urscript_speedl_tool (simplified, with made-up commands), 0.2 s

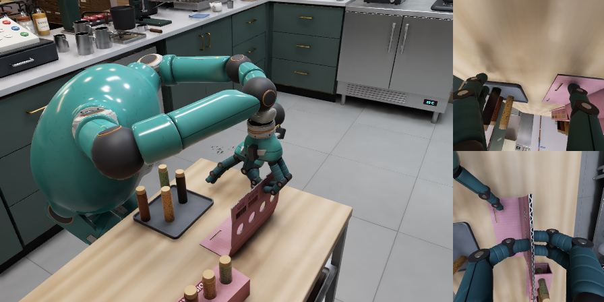R 75 530 702, 8 100 -5, 80 -9 -60, 0, tips 0 -5 126, 12 10 129, -12 10 129. L -5 625 827, -49 77 -42, 75 12 -66, 126, tips 0 75 146, 12 -74 147, -12 -74 147. Base. Camera 1491, -2 52 86, 100 3 0

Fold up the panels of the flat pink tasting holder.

right: speedl(in_tool([-0.004, -0.123, 0.001, -0.62, -0.01, 0.00]), a=5)
right: rq_move(255)
right: set_thumb([0.000, 0.000, 0.000])
right: set_index([0.000, 0.000, 0.000])
right: set_middle([0.000, 0.000, 0.000])
left: speedl(in_tool([0.000, 0.000, 0.000, 0.00, 0.00, 0.00]), a=5)
left: rq_move(0)
left: set_thumb([0.000, 0.000, 0.000])
left: set_index([0.000, 0.000, 0.000])
left: set_middle([0.000, 0.000, 0.000])
set_base([0.000, 0.000, 0.00])
